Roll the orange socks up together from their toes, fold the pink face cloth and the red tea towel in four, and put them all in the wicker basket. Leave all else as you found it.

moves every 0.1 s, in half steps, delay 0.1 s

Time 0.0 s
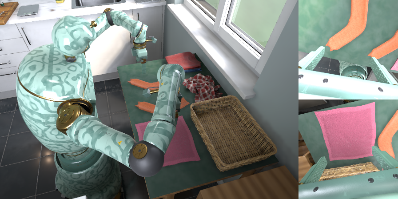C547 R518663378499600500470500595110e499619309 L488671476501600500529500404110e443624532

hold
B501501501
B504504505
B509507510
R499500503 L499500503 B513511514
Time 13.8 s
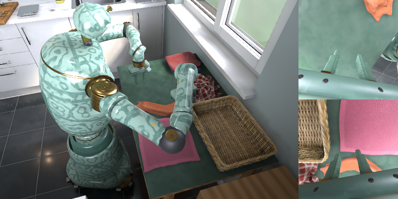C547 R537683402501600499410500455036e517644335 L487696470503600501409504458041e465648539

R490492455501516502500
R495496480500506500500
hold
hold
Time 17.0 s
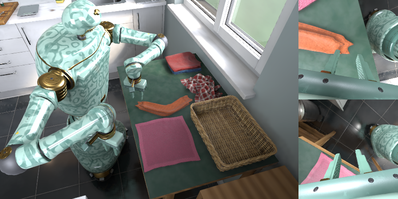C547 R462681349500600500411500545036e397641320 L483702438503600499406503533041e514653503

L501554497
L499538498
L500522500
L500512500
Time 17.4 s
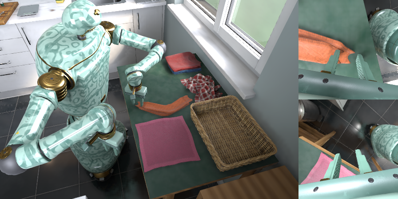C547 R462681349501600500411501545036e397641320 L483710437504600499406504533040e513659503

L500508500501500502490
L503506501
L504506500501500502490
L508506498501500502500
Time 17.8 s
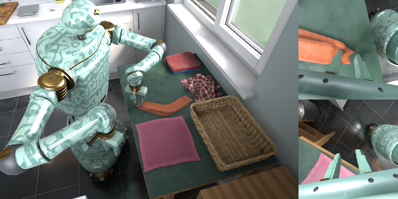C547 R463681349500600500411500545036e397641320 L484710437504600498406505532022e513659503

L508504498501500502490
L511504496501500502500
L510504497501500502494
L512504497500500500494
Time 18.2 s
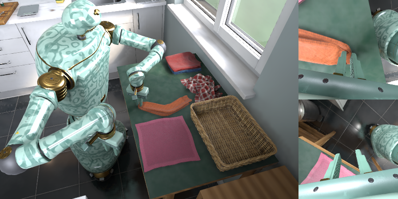C547 R462681349500600500411501545036e397641320 L486710436504600499406504532002e513659503

L512504497
hold
hold
hold
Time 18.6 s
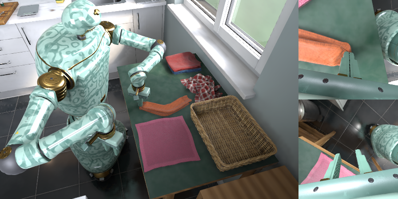C547 R462681349500600500411501545036e397641320 L487710436503600499406503533000e513659504

L503498501499500498507
L499490503500500496540
L490480503499500494540
L482472506498500492513
L482472506497500490500
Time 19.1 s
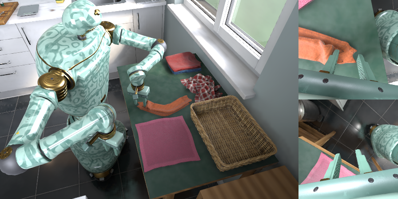C547 R463681349500600500411500545036e397641320 L487708436506600498406506533044e513657503

L484478505498500492500
L490488503
hold
L498500501500500500500
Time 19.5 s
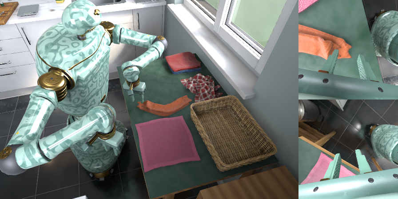C547 R463681349500600500411500545036e397641320 L484703437511599496406512533046e514652502

hold
L500502500
L503512498501498502500
L508522498502496503500
L507522496500496504500
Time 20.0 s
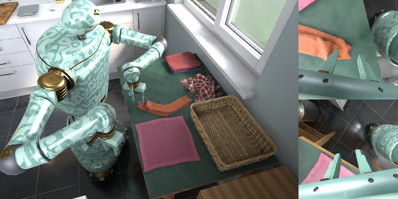C547 R462681349500600500411500545036e397641320 L484705437510599497406511532046e514653502

L503520498
L502518499501498502500
L500516500
L500510500
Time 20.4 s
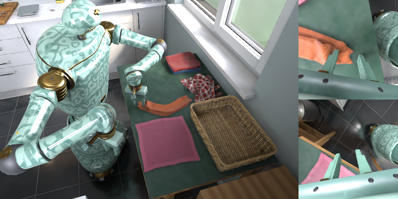C547 R463681349500600500411500545036e397641320 L485710436508600498405508530046e513657502

L501508502500500500488
L504506500
L511506498499500498478
L519504496
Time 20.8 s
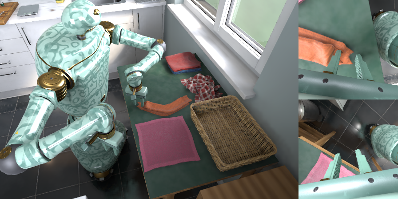C547 R462681349500600500411501545036e397641320 L486710436508600498405508530024e513657502

L514504496499500498490
L514504496500500500490
L512504497502500499493
L516506495502500499494
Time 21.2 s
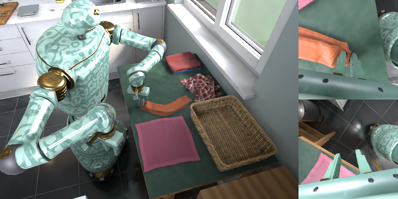C547 R462681349500600500411501545036e397641320 L489710435508600497405509530004e513658503

L514506496
hold
hold
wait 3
L509490499500498504500
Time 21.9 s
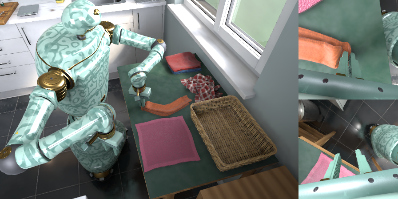C547 R462681349500600500411501545036e397641320 L490710435508600498405508530004e513658503

L512476497503498510500
L518462494506500518500
L525456492509500527500
L537462488512498537500
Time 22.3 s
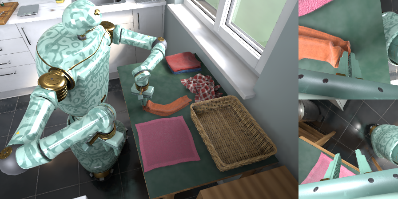C547 R463681349500600500411500545036e397641320 L493705434500600500405500530004e514654503

L544474483512498544500
L547492481510498541500
L548508483509498534500
L546520484509498527500
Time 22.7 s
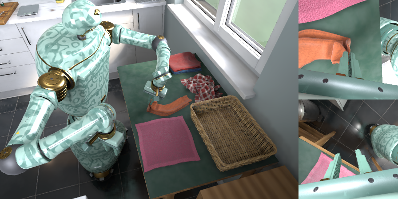C547 R463681349500600500411501545036e397641320 L502699430470595509409469528004e514650498

L543526486508498521500
L533526490505500513500
L525522492501500506510
L518514494
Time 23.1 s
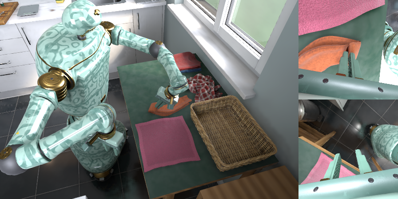C547 R463681349500600500411500545036e397641320 L512705427453587514417451525009e510653486

L512504497501500497506
L520500495500500493500
L530496492497500488500
L534484491492500479500
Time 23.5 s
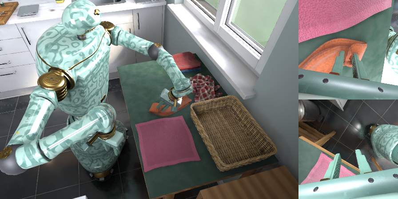C547 R463681349500600500411500545036e397641320 L515706426454588514416452525020e509653483

L530474492491500468518
L504474500487502459500e521494555
L476478507484504454500e522500573
L462480513482504450506e517498571
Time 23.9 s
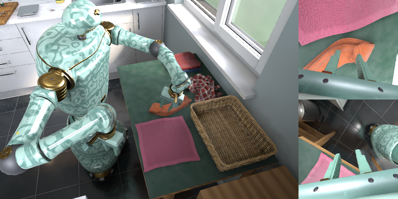C547 R463681348500600500411500545036e397641320 L519701425480598506407479529038e513650494

L450478518480506440500e512492560
L438478521480506431500e509484543
L438482518481506441500
L452484512486506457500
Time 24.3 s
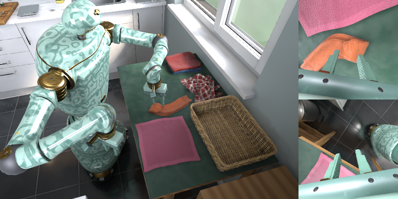C547 R462681349500600500411500545036e397641320 L510697428521597492408523531044e515649503

L473490509493504476500
L489498504498502492500
hold
hold
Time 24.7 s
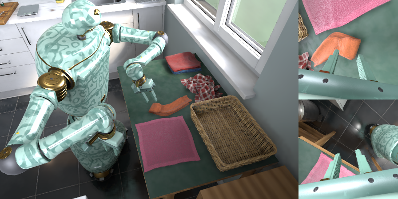C547 R463681349500600500411500545036e397641320 L503695430541590484416544531044e515645502

hold
hold
L501512502
L504526502
L505538501
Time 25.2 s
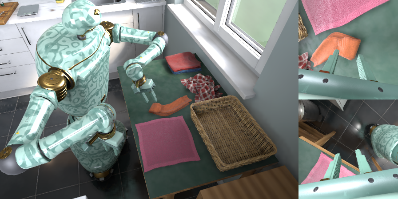C547 R463681349500600500411501545036e397641320 L503696430541590484416544532044e515646502

L505544501
L504538502
L503524501500500500488
L503512498
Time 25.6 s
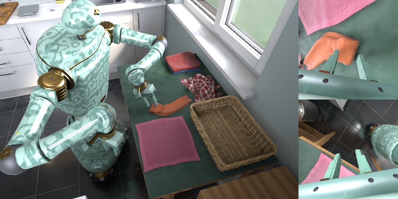C547 R463681349500600500411500545036e397641320 L505705430541590485416544531044e514653504

L505508497500500500487
L510506497
L511506496500500500490
L511504496
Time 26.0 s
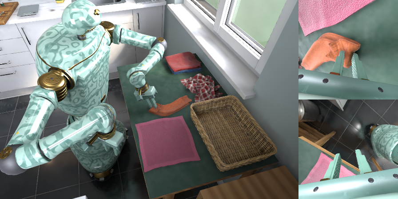C547 R463681349500600500411500545036e397641320 L506707430541590485416544531019e514655504

L511504496500500500495
L510504497
L506504499
L495500499501500502500
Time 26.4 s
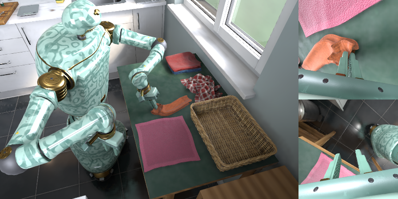C547 R462681349500600500411501545036e397641320 L509708429541590485416543532005e514656504

L478496499501500506500
L448492498504500514500
L421486496509500523500e498484466
L406486495511500531500
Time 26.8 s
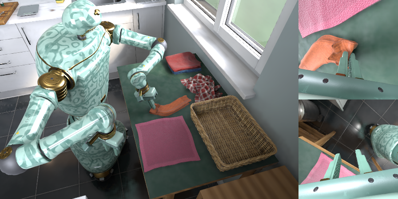C547 R463681349500600500411500545036e397641320 L503708428536592486413539532005e514655502

L412486496513498534500
L452480498512496537500
L495474499512494540500
L521476499511488547500
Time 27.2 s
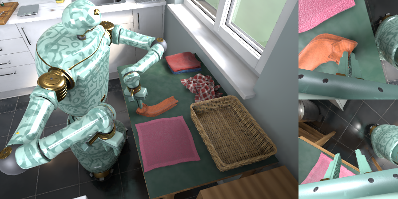C547 R462681349500600500411500545036e397641320 L487703427509600497406510533004e513650495

L530478499514482555500e503508512
L531480498514478564500
L527484495514472566500
L533488492509464558500
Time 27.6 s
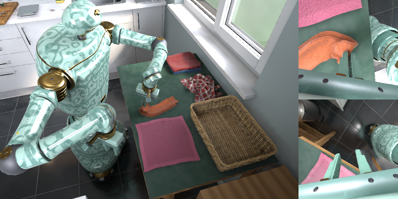C547 R463681349500600500411500545036e397641320 L493699427472596505407471521004e513651497

L542496492504456542500
L549508492502450522500
L550518491501446506500
L544522492500454500500
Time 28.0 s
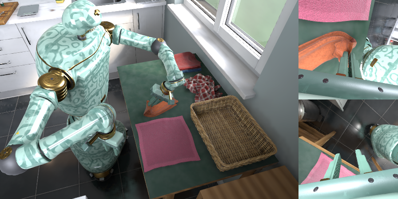C547 R463681349500600500411501545036e397641320 L502699425442581493420441491004e513654498

L534524494499464498510
L524516497501478497508
L517506501501490497508
L517500506501496495500
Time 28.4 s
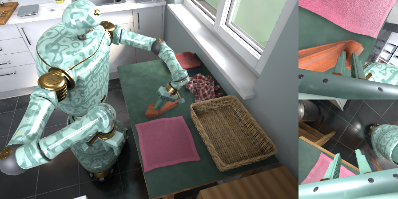C547 R463681349500600500411500545036e397641320 L510703424446581478425441469013e513657503

L522498510504498491500
L532488516507500484500
L536480518507504477511
L514474512504512460500
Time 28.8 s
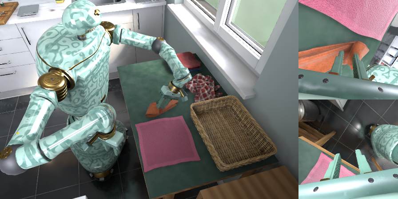C547 R463681349500600500411500545036e397641320 L515702426452585479422448466022e514655504

L488470503504522444518
L465472495502534433500
L447478489503542426500
L441484486507546426500
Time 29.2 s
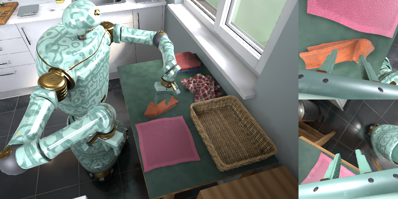C547 R463681349500600500411500545036e397641320 L514697427487598487403484480051e515646506

L438484486514544429500e491452433
L447484489513534443500
L460486491511524459500
L479494496508514479500
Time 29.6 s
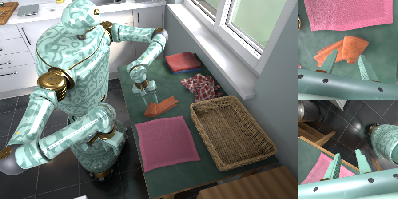C547 R462681348500600500411500545036e397641320 L501693424535593491407536511051e514636494

hold
hold
hold
hold
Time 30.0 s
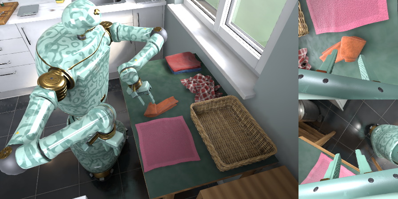C547 R463681349500600500411500545036e397641320 L499693423543590491412544518051e512633489

L497512502
L498526504
L497540506
L498548508
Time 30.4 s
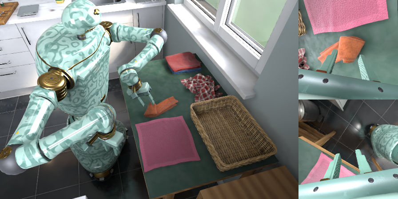C547 R463681349500600500411500545036e397641320 L499696424543590492412544518051e512635489

L499542505
L500532504500500500492
L501520502
L505512501500500500484
